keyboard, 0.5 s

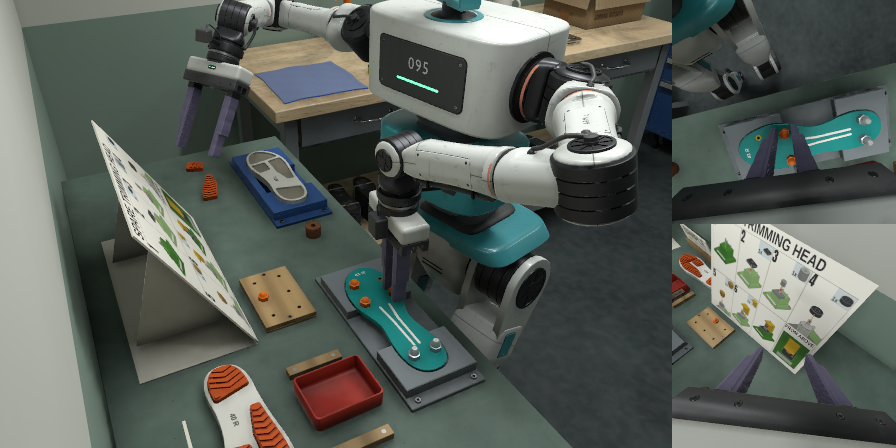R -276 509 1046, -30 82 -49, -85 0 52, 76. L 93 658 788, 0 100 0, 35 0 -94, 25. Base. Camera 702, -1 55 83, 100 1 0

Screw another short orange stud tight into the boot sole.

L> f1 q63
